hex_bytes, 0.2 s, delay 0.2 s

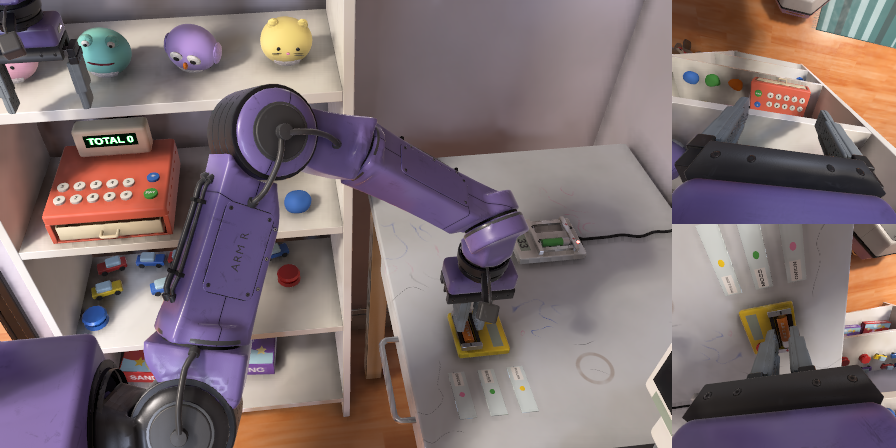R 195 779 573, 0 100 0, -99 0 -10, 18. L -417 508 766, 0 100 0, -99 0 -11, 94. Camera 1586, -1 71 71, 100 1 0

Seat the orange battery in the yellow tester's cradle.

8528906BE7E67FA801008800800800800800800000
